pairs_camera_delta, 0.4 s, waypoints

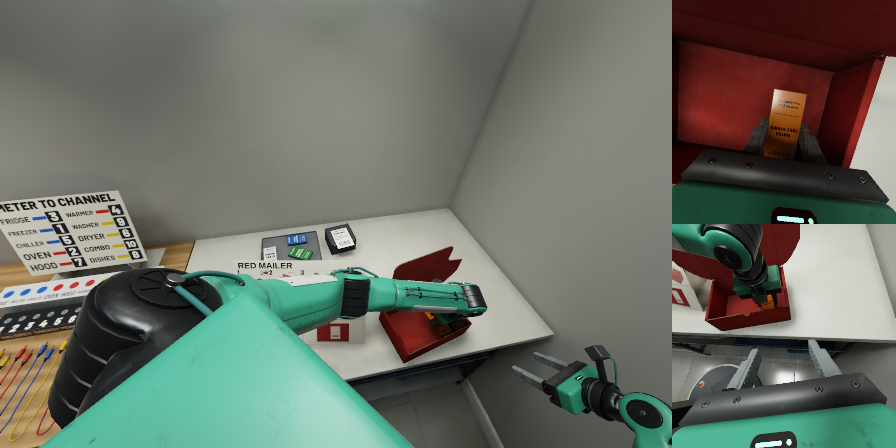R 490 356 611, -28 8 96, 92 -27 29, 70. L 359 338 847, -9 60 80, 92 -26 30, 43. Base. Head 40 42. Camera 861, 0 -74 -68

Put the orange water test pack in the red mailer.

R: position x=+0 y=+0 z=+0 rotation rx=+0.0 ry=+0.0 rz=-0.1 | L: position x=-1 y=+16 z=+14 rotation rx=+0.1 ry=+0.2 rz=-0.2 grip=-12 | base forward=+0 left=+0 turn_left=+0.0
